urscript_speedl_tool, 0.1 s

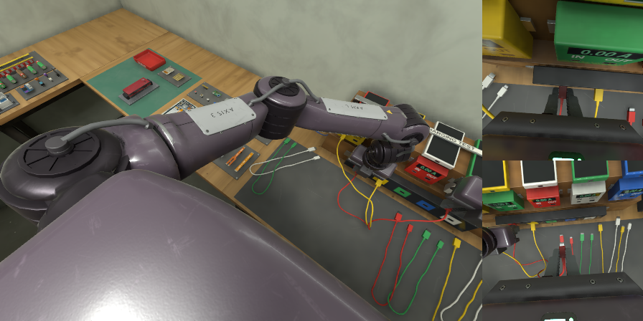R 483 453 153, 21 94 26, 77 0 -63, 11. L 398 601 330, 20 95 25, 77 0 -64, 14. Base. Camera 1472, 0 85 52, 100 0 0

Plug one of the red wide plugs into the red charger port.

speedl(in_tool([0.005, 0.000, 0.006, 0.00, 0.00, 0.00]), a=5) # right
rq_move(255) # right
speedl(in_tool([-0.019, 0.002, -0.002, 0.00, 0.00, 0.00]), a=5) # left
rq_move(196) # left
set_base([0.003, -0.001, 0.00])
